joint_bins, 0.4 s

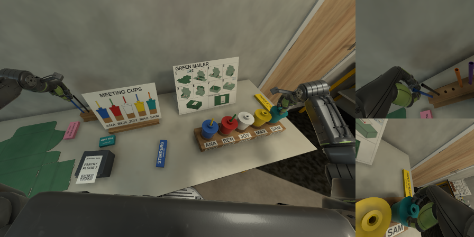R joints 34 52 -17 81 30 -76 21, 540 -529 148, -9 -20 -98, 93 -37 -1, 38, tips 15 20 124, 24 73 126, 6 73 125, -10 39 63, -22 39 56. L joints 78 75 -85 66 77 -47 20, 530 616 179, 1 1 -100, -91 -41 -1, 2, tips 15 -37 124, 23 -52 125, 7 -54 125, -10 -40 65, -21 -39 59. Torso joints 473. Base. Head 3 54. Camera 96 5 632, 59 3 -81, 5 -100 0

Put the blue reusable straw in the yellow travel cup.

141 130 130 143 132 101 131 70 128 133 128 128 123 128 128 124 128 128 129 130 129 128 130 144 133 139 136 125 101 123 0 128 127 128 127 130 127 127 130 126 128 128 126 129 127 126 128 128 128 128 128 128
